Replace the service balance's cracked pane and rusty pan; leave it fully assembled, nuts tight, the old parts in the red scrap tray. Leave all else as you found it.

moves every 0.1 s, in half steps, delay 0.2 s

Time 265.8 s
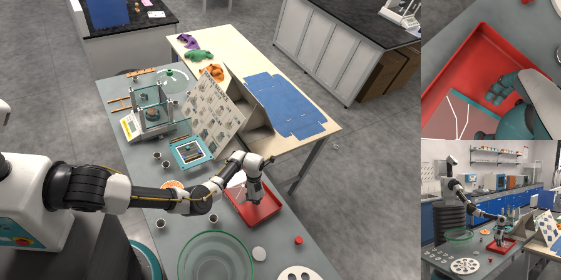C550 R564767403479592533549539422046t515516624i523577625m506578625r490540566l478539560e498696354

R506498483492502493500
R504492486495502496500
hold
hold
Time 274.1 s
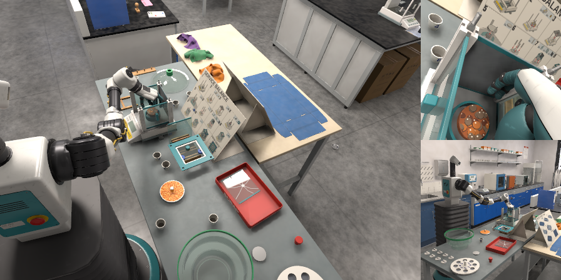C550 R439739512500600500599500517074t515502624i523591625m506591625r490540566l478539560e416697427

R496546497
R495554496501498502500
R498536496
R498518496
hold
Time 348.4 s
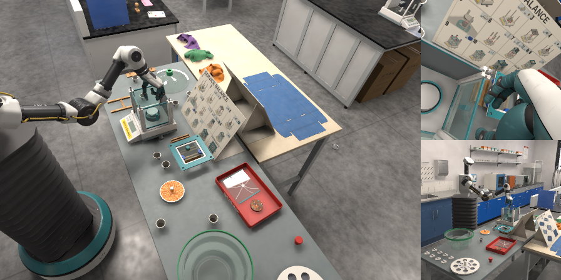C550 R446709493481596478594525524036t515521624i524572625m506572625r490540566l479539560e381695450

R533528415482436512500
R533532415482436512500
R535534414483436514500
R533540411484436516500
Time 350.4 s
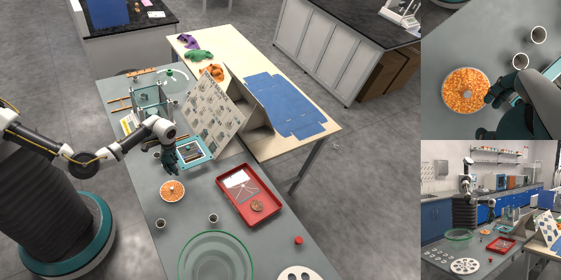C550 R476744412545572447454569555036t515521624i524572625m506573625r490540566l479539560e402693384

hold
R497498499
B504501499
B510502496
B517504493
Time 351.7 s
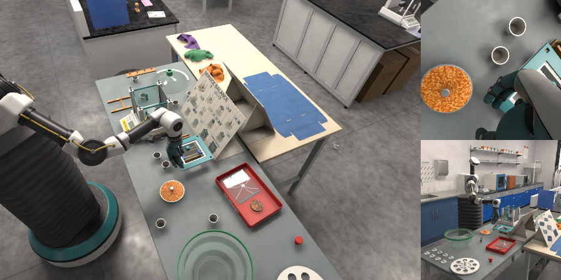C550 R482744423541572444458569558036t515521624i524572625m506573625r490540566l479539560e406694400

B550512479
B549511480
B547511481
B545511482
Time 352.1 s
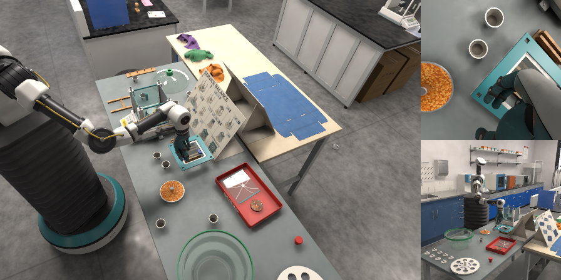C550 R488744433538572442461569561036t515521624i524572625m506573625r490540566l479539560e411694414

B540510484
B535508486
B528507489
B522505491
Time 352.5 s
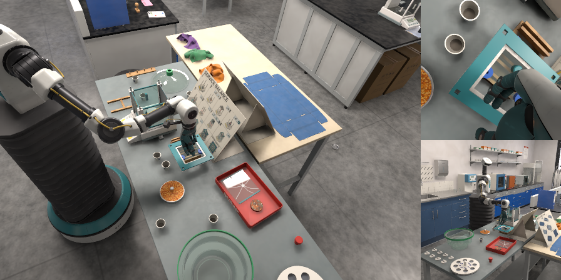C550 R494744441534572440464569563036t515521624i524572625m506573625r490540566l479539560e416694427

R495494498500500500500 B515503494
B509502496
hold
hold
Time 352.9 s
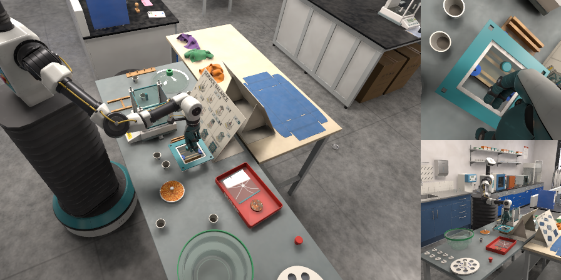C550 R498744445533572439466569563036t515521624i524572625m506573625r490540566l479539560e419693432

hold
hold
R498498501
hold
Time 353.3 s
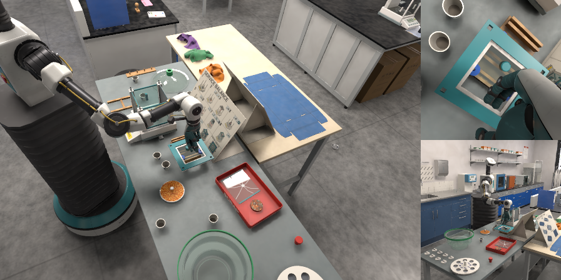C550 R498744445533572439466569564036t515521624i524572625m506573625r490540566l479539560e419694434

hold
hold
hold
R499520498
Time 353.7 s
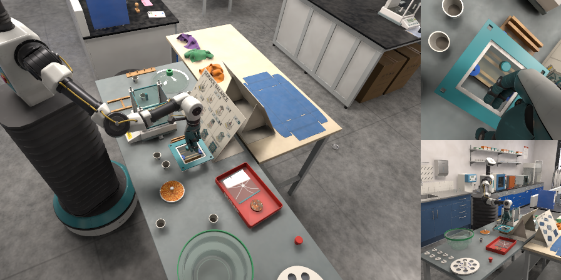C550 R498744445533572439466569564036t515521624i524572625m506573625r490540566l479539560e419694434

R500544496497500499500
R500560496
R503558496
R503548494498500501500
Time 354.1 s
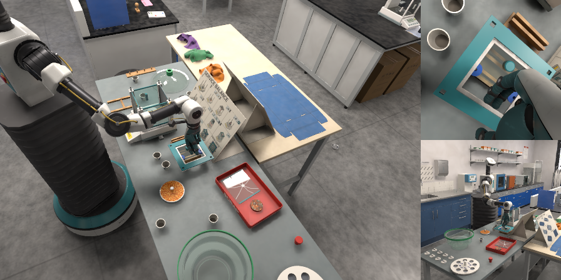C550 R498750444532572438466570563036t515521624i524572625m506573625r490540566l479539560e419696436

R502538492
R504526486
R505516484
R507504480499500498500
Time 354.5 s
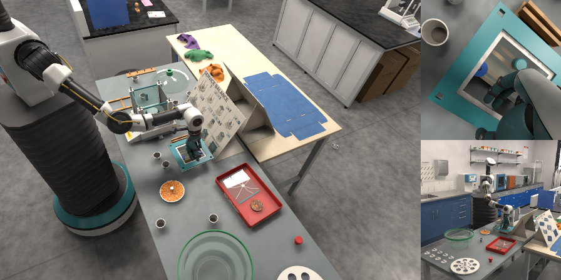C550 R499760443532571437466570563036t515521624i524572625m506573625r490540566l479539560e419699443

R505500481t500505500i500495500m500496500
R503496489495500496500t500511500i500489500m500489500
R497496499490500494500t500511500i500489500
R493496508487498493500t500502500i500499500m500501500r500500499l500500499
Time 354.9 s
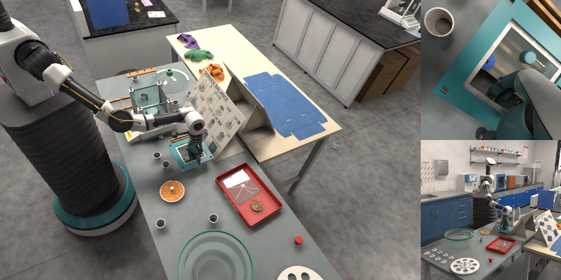C550 R501762439532571437466571562031t515523624i524570625m506570625r490540566l479539560e420699444

R493494508487500493500t502514495i499495497m500498497r500500498l500501498
R493494508489500492500t504531485i498486494m500489493r500500497l501500497
R492496507487500493500t506540476i497479491m499481490r500500497l501501497
R492496507488500495500t505532481m499482491r500500497
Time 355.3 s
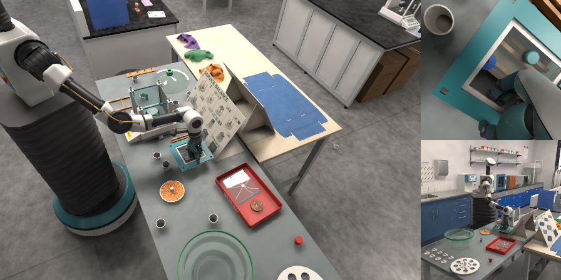C550 R501761440535564432469577556013t516536622i523564624m506564623r490540565l478539559e418701445

R493496508490500494500t505531482i496476490m499477489r500500497l501501498
R495496507494500497500m499477489r500500497l500500498
R496494502t505532481m500477489l500500498
R497476499t505533481i491483493m500479489r500501497l500500498
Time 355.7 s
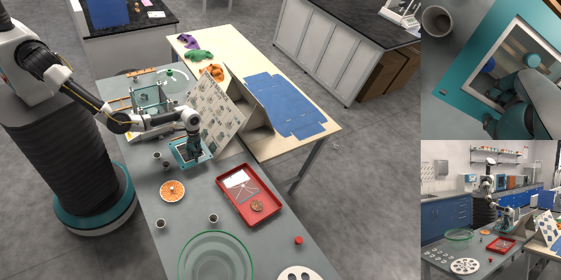C550 R500761441538557427473582550004t516541620i528559624m504562623r490540561l479540555e416703447

R497458499t505529485i491487495m499482491l500501498
R497446499t505523489i492489496m499485493r500501497l500501498
R496446500t505517492i495489495m498487493l500501498
R496462500t504513495i497489496m500487494r500501498
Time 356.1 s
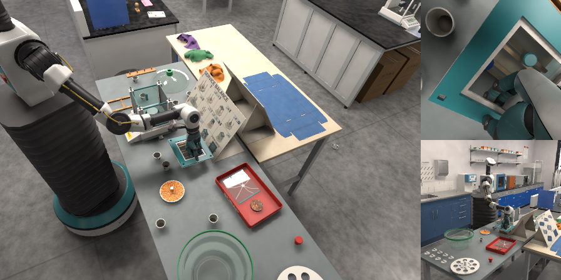C550 R500757441538557427473582549005t515541621i525559624m506562625r490541558l478541553e416703446

Rt503512496m501489495
Rt503514494i498487495m501489494r500502499
Rt502515494m500490495
Ri498488495
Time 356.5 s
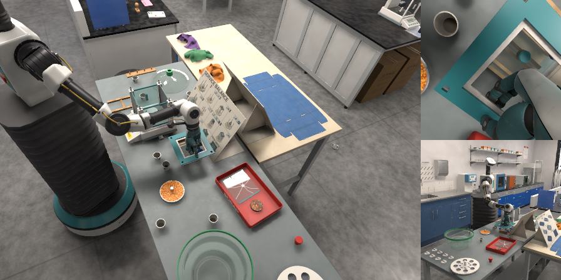C550 R500751441538557427473582550006t516539622i523561625m506560624r490542556l478541551e417701442

R496494502t502518492i497486494m499488493
R496488502t502520491i497485494m499487493
R498464501t502523489i497482493m499484492
R503434501t503525489
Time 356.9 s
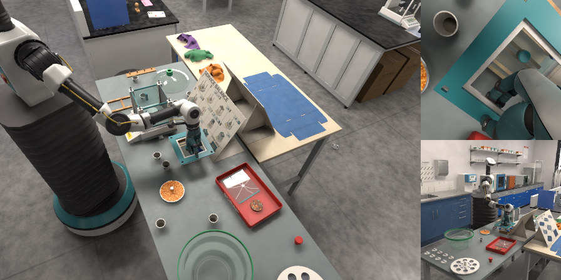C550 R500751441538557427473582550006t517540621i523561625m506560624r490543556l478541551e417701442

R513410499500494500500i498481493m500483492
R525402500500488500500t503524489m501485492
R538398499498486501500t501521491i498483493m501486493
R544400501498484501500t501517493i497486495m501488494
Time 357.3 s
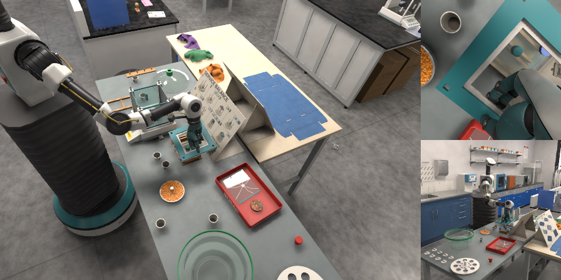C550 R502739441540556428472583549005t517540622i523561625m504559624r490543556l478541551e419698440

R547402502498484501500t500513495i497489495m500490495
R546402500497482499500t500510496i498490496m501492496
R546400500497482499500t499508498i499491497m501493497
R541408500496484500500t499508497
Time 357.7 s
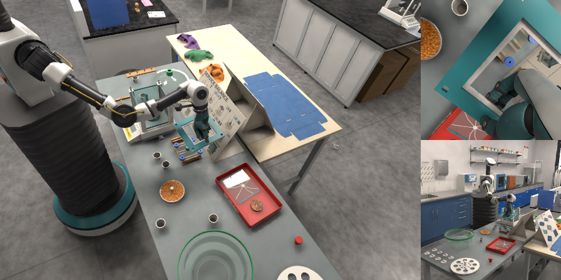C550 R512720441547556432466583544006t516539622i523560625m505559624r490543556l478541551e425691445

R525436500497490499500t499510497i499490497m500492496
hold
R497492499
Rt500509497i498492497
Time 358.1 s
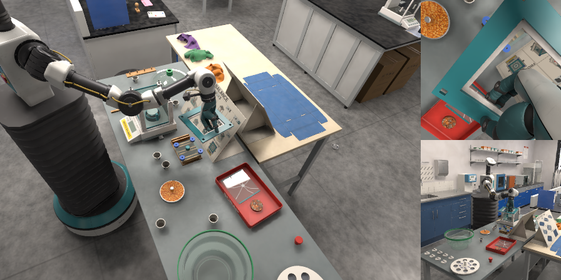C550 R520706442554554435463584539007t516538623i524560625m506560625r490543556l478541551e432682454

Rt500507497i498493497m499492496
Rt500506498 B500502499
B502508498
Rt501513496i499490497m500490495 B504518495
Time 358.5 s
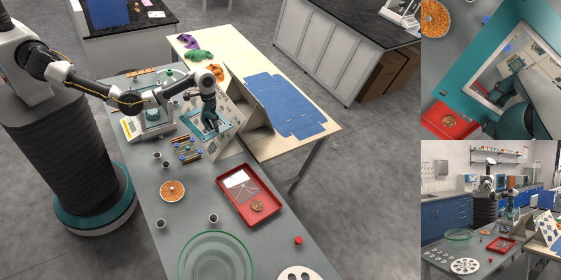C550 R520706441554554435463584539007t515538622i523560625m506560625r490543556l478541551e432682454

Rt502517494i499488496m500488494 B506527492
Rm500487493 B507536490
Rt501514495i498489496m499488494 B509544488
Rt501511496i498491496m499489494 B511551485
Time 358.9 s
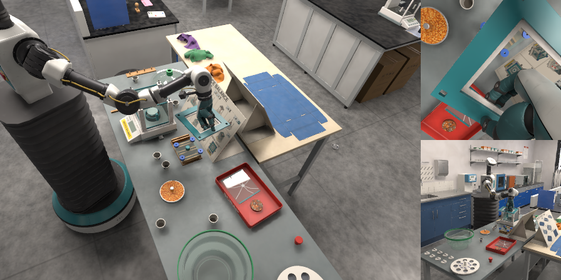C550 R514706445553554434464584540006t515539622i524559625m507560625r490543556l478541551e427682458

Rt501509497i498492497m499491495 B513558483
Rt501507497i498493497 B513562482
Rt501507498 B514565482
R496496500 B515568481
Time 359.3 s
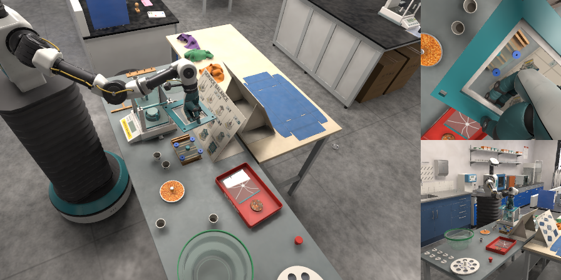C550 R498706455550554432466584541007t515538623i524560625m506560625r490543556l478541551e413682471

Rt501514495i498489496m499489494 B516571480
Rt502516494i498488496m499488494 B515570479
B514567480
B514565481
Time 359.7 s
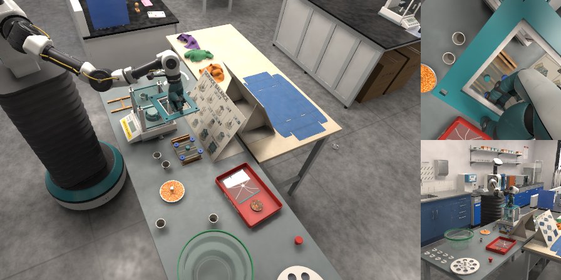C550 R478706469546554429468584543006t515538622i523560625m506560625r490543556l478541551e395682490

Rt501514495i499489496 B513561483
Rt501513495 B512555485
Rt501511496i498490496m500489494 B511549486
Rt501510497i498491497m500490495 B509540488
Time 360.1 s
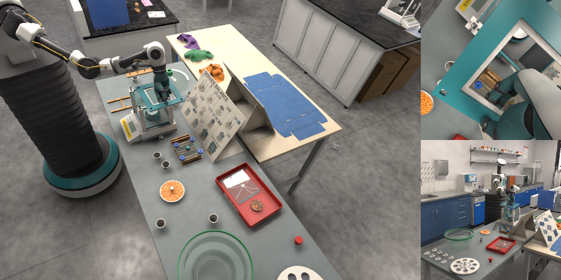C550 R461706483542554427470584545006t515538622i524559625m506560624r490543556l478541551e378682508

Rt501509497 B506532491
Ri499492497 B504524493
Rt501509497m499491495 B503514496
Rt501508497
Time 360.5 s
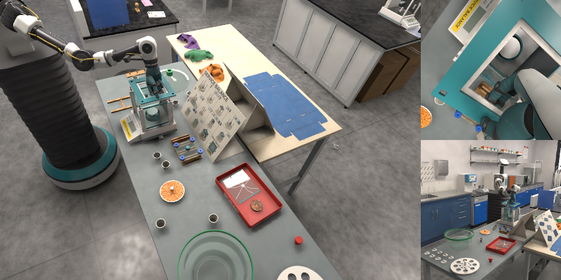C550 R451706492540554426472584546007t516538623i523559625m507560624r490543556l478541551e368682521

Rt501509497
Rt501510497i498491497m499490495
Rt501514495i498490496m499489494
Ri498489496m499488494
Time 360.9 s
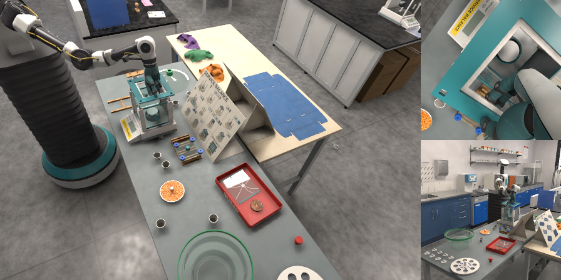C550 R450706492539554425472584546007t516538623i524559625m506560624r490543556l478541551e366682524

hold
hold
hold
hold
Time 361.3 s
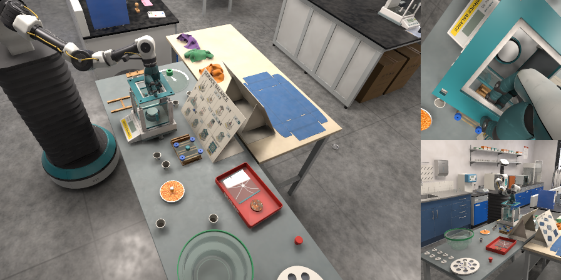C550 R449706493539554425472584546006t516538622i523559625m505559624r490543556l478541551e366682523

Rt501512496i499490496m500489494
hold
R493498504
R485510510502502499500
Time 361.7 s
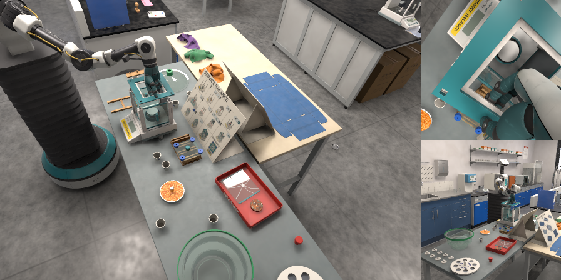C550 R450706493539554425472584546006t516538623i524559625m506559624r490543556l478541551e366682524

R479522516
R477528520502504499500t501511497i498491497m500490495
R480524518
R486512512
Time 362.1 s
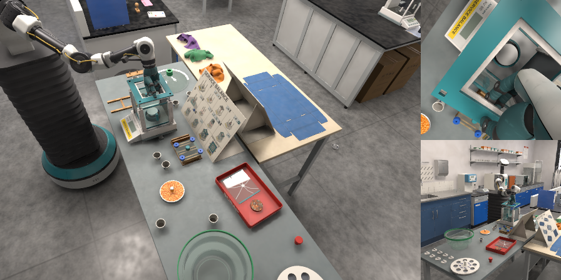C550 R447709495539554425473584546006t515538623i524559625m506559624r490543556l478541551e364684522

Rt501509497i498492497m499491495
Rt500507497
R496496500501502502500t500506498i499493498m499492496
Rt500507498
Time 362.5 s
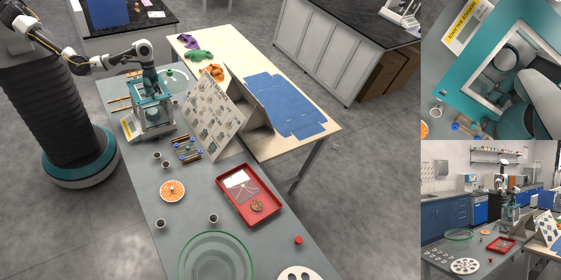C550 R446712497538554425474584547007t516538623i523560625m506560624r490543556l478541551e362687520

Rt501511497i499491497m500491495
Rt501511496m500490495
R496496502t501510497m500491495
R496500502t500508498i499492497
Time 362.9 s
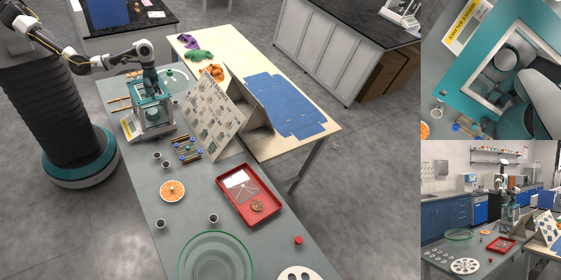C550 R446713496537554425473584547007t516538623i524560625m506559624r490543556l478541551e362687521

R496506502t500507498m500492496
R496508500t500506498i499493497
R496510500
R496510500t500506498i498494498m499493496
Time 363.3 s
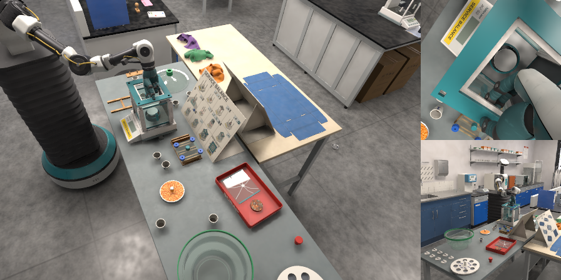C550 R446714497537554425473584547007t516537623i524559625m507559624r490543556l478541551e362687521

R496512502499498498500t500508498m499492496
R496512502496498497500t501511497i498492497m499491495
R496512502495500496500t501511496i499491496m499490494
R496510500496500497500t501509497m499490495
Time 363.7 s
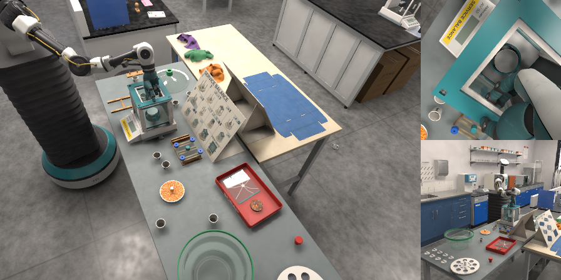C550 R446717497538553424474585546007t516538623i523560625m506560624r490543556l478541551e362689521

R496506500496500497500i499491497
Rt500511496i498490497m500490495
Rt501513495i498489496m500489494
hold
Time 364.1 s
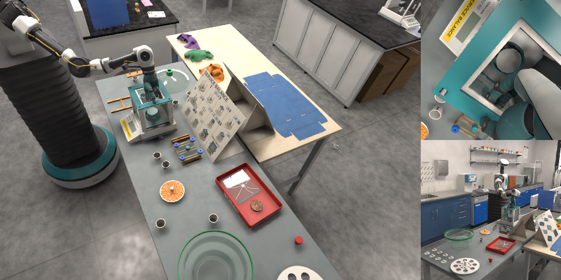C550 R446719496539550423475586544007t516538623i524560625m505560624r490543556l478541551e360691521

Rt500511496i498490496
R496496502503500501500t500507498i499493498m500493497
R496496502513502502500t500502499i500499499m500498499
R496496505518502504500t500499500i500502500m500502500
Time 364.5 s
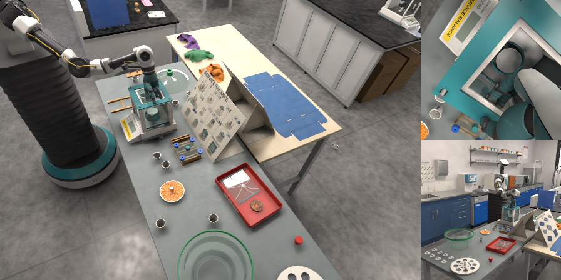C550 R446719496539550423476587544006t516538623i523560625m506560624r490543556l478541551e360691521

R491494512515502503500t500497500i500503500m500503500
R487494521t500493501i500506500m500506500r500499501l500500501
R486486524t500490501i500506500m500507500r500498504l500500503
R488472520m500504500r500499503l500499503
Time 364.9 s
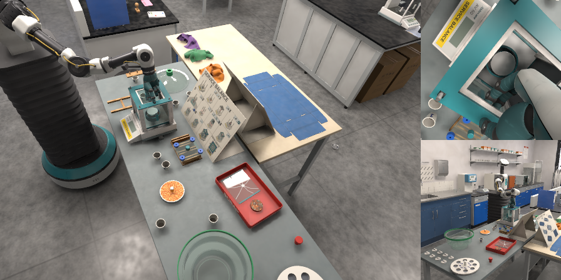C550 R445720498537557427475582551013t516535623i524563625m506563625r490543556l478541551e361689520

R491454512t499495501r500499506l501498505
R492440507l501499503
R492432507l500500503
R494436506r500500502l500500502
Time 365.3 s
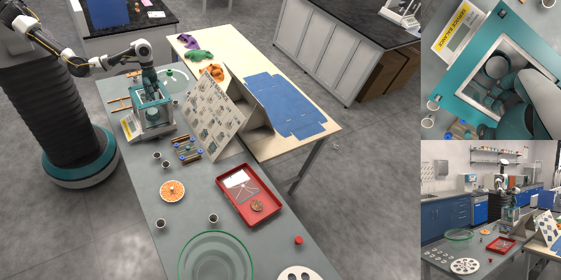C550 R444714501537558427474582552027t515526624i524569625m506568625r490541561l478540556e361689519

R496458505r500500502
hold
Rr500500502l501500501
Rr500499501
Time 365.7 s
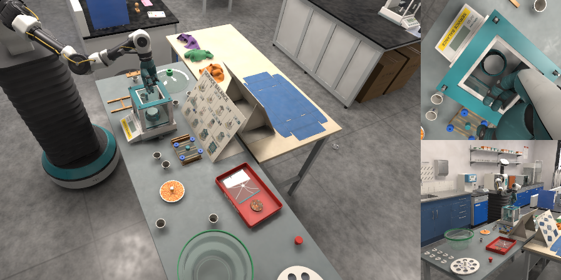C550 R443704502537558427474582552028t515526625i524569625m506568625r490541564l478540558e363685520

R496496500t500497500i500502500m500503500r500499501
R499482503502506495500t500495500i500505500m500505500l500499501
R503462505507516487500t500495500
R506452511510530481500
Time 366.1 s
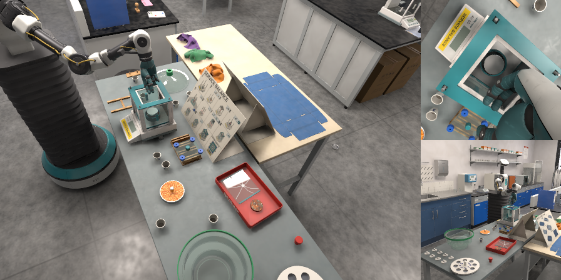C550 R443705502537558427474582552030t515524625i524570625m506570625r490540566l479540559e363686520

R507456517514542476500
R505476525514548476500
R502492529515548478500
R501500522510536485500
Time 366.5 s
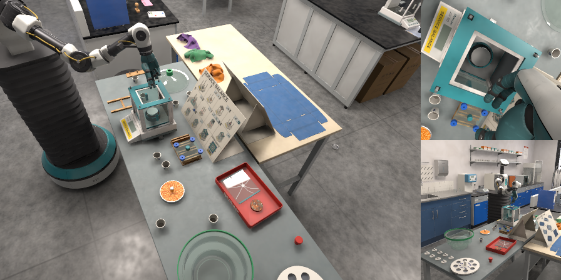C550 R445697504528559424497579561038t515520625i524573625m506573625r490540566l479539560e365683521

R499498510504518491500
hold
hold
hold
